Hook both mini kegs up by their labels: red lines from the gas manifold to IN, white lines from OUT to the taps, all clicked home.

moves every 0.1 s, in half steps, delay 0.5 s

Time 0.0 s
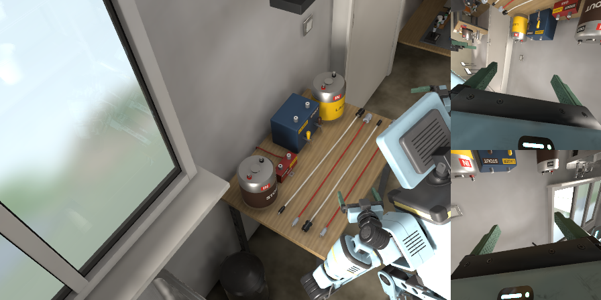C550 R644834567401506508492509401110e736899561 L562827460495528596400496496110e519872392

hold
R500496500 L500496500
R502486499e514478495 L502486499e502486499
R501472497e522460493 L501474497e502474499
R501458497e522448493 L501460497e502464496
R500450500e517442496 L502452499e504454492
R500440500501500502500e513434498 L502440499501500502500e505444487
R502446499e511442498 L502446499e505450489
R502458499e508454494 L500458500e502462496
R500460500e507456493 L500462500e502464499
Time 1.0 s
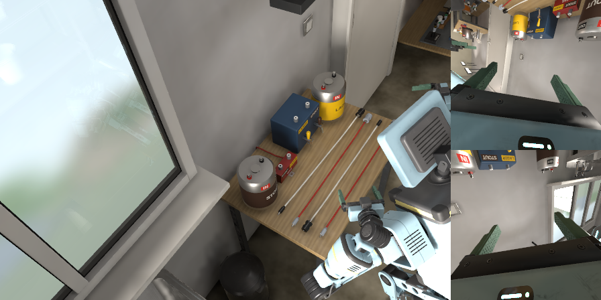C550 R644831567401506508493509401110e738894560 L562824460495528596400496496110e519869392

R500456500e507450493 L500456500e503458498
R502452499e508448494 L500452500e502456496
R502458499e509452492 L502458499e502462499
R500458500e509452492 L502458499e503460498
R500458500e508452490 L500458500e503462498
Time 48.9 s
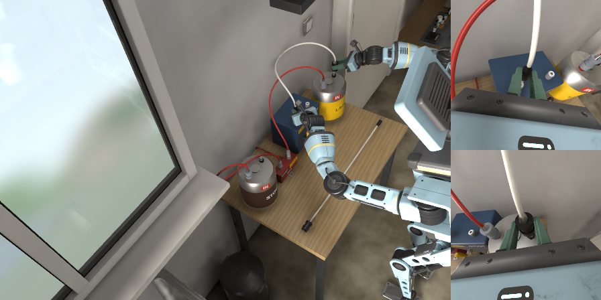C550 R577856664424550543549501587031e694833621 L521866601469548582593498537016e552850481

hold
hold
hold
hold
R500506500 L499504498
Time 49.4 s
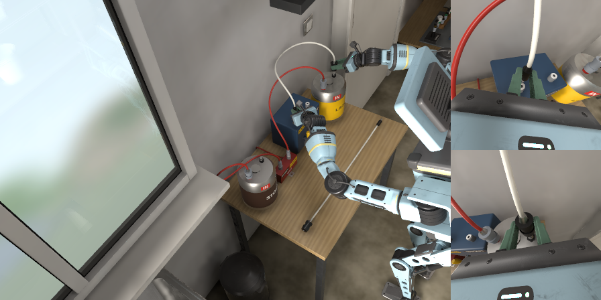C550 R576856664425548546552500585031e693834621 L521867602466547581592500539016e553851482

R502512499 L499510496503500501500
R502518499 L501516494
R503520501 L501520494
R501522502 L502522496
R500520500 L502522499
R499514498 L500520500
R500512500 L500518500
hold
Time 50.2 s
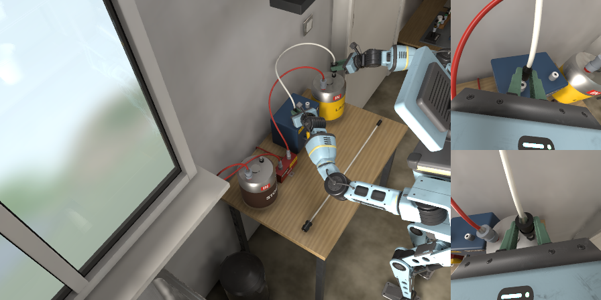C550 R576858664425548546552500585031e693835621 L520869601466546582592500539016e552853481

L496510498
hold
hold
R500518500498500497500 L497520499496498501500
R500530500497500495500 L497530499494498499500
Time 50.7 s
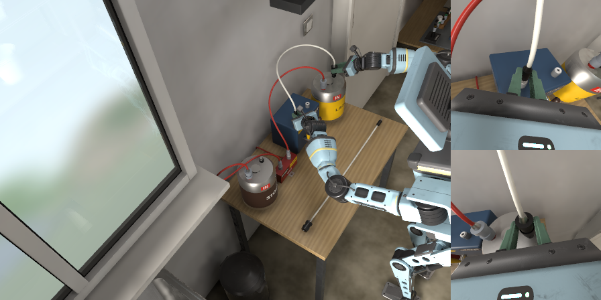C550 R577862664425548546552500585031e693837621 L521873601466545582592500538016e553855480

R498538501496500491500 L497536499493498497500
R498544501496500491500 L497540499491500497500
R498554501493500490500 L498540501
R499560503 L498540501
R499558503492502488500
hold
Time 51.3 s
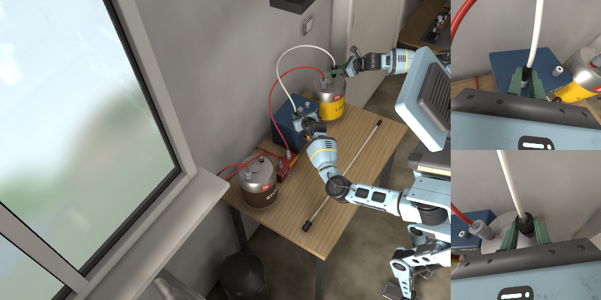C550 R577863664425548546552500585031e693837621 L521875601466545582592500539016e554856480

hold
hold
R500522500496500493500 L497512499495498496500e494492494
R500496500499500498500 L499494498498498497500
R500490500 L498490497499500498500
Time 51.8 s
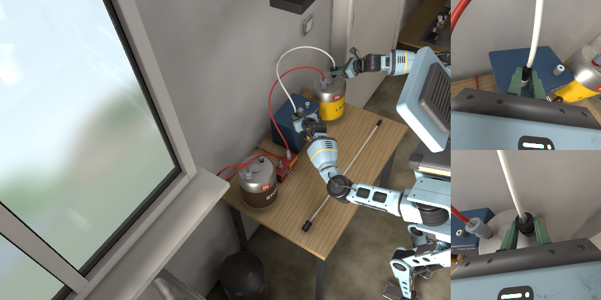C550 R577865664425548546552500585031e692838621 L521876601465545582592501538016e554856481

hold
hold
R502494499503500501518 L499494498500500500518
R502498499503500501522 L499498498503500501522
hold
hold
